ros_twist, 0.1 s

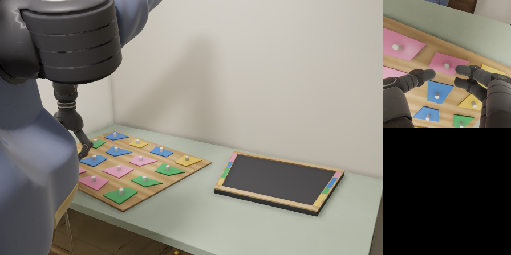R 667 60 61, 0 4 -100, 29 96 4, 39, tips 0 -36 161, 15 26 160, -15 26 160. Base. Camera -516 -470 600, 94 8 -33, 8 -100 0

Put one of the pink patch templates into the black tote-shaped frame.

twist: {linear: {x: 0.002, y: -0.004, z: -0.046}, angular: {x: 0.04, y: 0.05, z: -0.07}}
gripper: {position: 0.029}
thumb: {thumb_x: 0.000, thumb_y: 0.000, thumb_z: 0.000}
index: {index_x: 0.000, index_y: 0.000, index_z: 0.000}
middle: {middle_x: 0.000, middle_y: 0.000, middle_z: 0.000}
cmd_vel: {linear: {x: 0.000, y: 0.000}, angular: {z: 0.00}}
